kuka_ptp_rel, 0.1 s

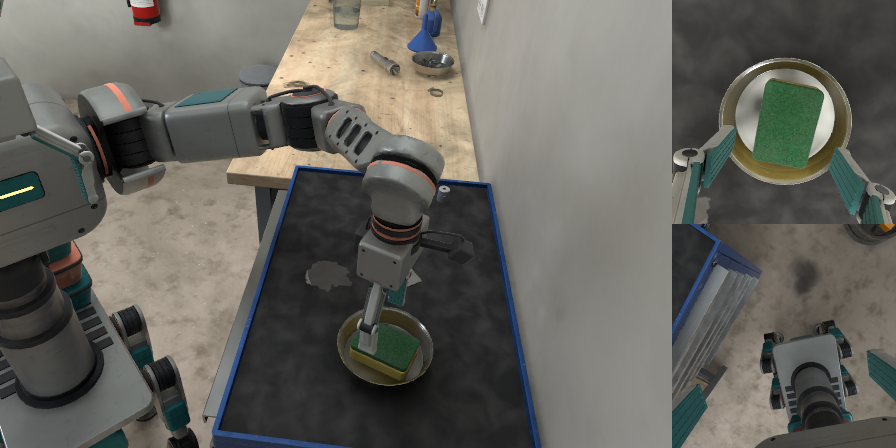R joints 148 -1 -93 66 -90 133 -156, 416 51 307, 0 0 -100, 0 -100 0, 144. L joints 114 44 -90 66 -134 135 -4, 654 425 96, 0 0 -100, 39 -92 0, 92. Torso joints 224. Camera 993 41 706, -59 49 -65, 62 78 3

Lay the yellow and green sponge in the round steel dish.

L: PTP_REL {A1 1.81, A2 0.57, A3 -0.68, A4 1.50, A5 0.06, A6 1.69, A7 -0.14}
L: GRIP(104.6)
